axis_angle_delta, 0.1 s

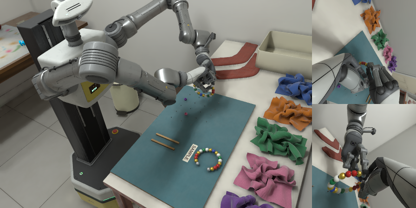R 650 131 120, 60 25 -76, 36 76 54, 0, tips 18 39 122, 19 63 124, 7 47 74, -11 44 66. L 604 138 138, 1 -100 -7, -58 -6 81, 1, tips 17 -38 134, 17 -63 135, 7 -49 68, -11 -47 60. Camera 888 -717 786, -41 64 -65, 89 45 -11

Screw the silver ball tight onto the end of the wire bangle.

right position: 0.0 0.0 0.0; rotation: 0.61 0.00 -0.79 0.6; gripper: 0.0; thumb: 0.0 0.7 -0.2; index: 0.1 -0.7 -0.3; middle: 0.0 0.0 -0.2; ring: 0.0 0.1 -0.2
left position: 0.0 0.0 0.0; gripper: 0.0; thumb: 0.7 -1.5 -0.5; index: 0.3 1.7 -0.7; middle: 0.0 0.0 0.0; ring: 0.0 0.0 0.0
